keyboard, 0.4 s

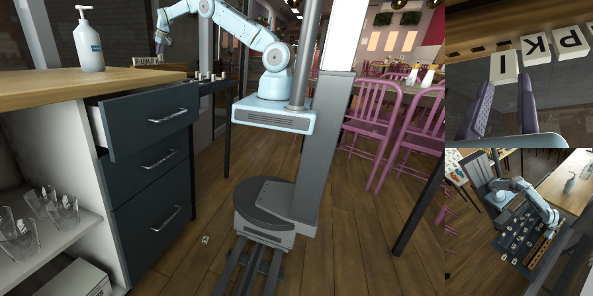R -385 14 1383, -34 93 15, -41 0 -91, 31. Base. Camera 982, 1 42 91, 100 -3 0

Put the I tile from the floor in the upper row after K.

> a1 f8 w1 x10
